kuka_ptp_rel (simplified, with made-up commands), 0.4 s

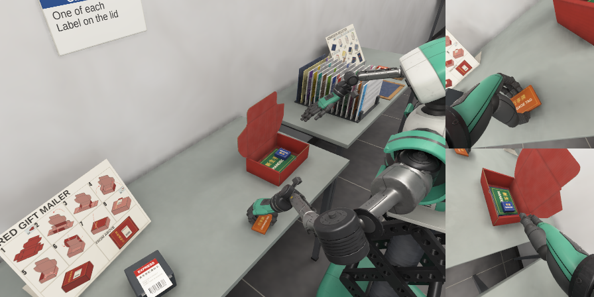R joints 106 87 -106 118 93 -51 -10, 446 -302 150, -5 -3 -100, 79 62 -6, 30, tips 55 104 74, 27 143 97, 5 154 102, -18 145 98, -40 123 85. L joints 97 77 -124 124 27 -46 82, 440 282 18, 1 -4 -100, -100 -8 -1, 50, tips 15 -14 124, 21 -80 125, 4 -80 125, -12 -79 122, -28 -77 109. Torso joints 251. Base. Camera 62 977 930, 50 -63 -59, -81 -59 -6

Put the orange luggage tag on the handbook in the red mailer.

R: GRIP(29.2)
L: PTP_REL {A1 2.29, A2 2.36, A3 1.59, A4 2.36, A5 4.36, A6 -1.92, A7 -4.27}
L: GRIP(35.5)
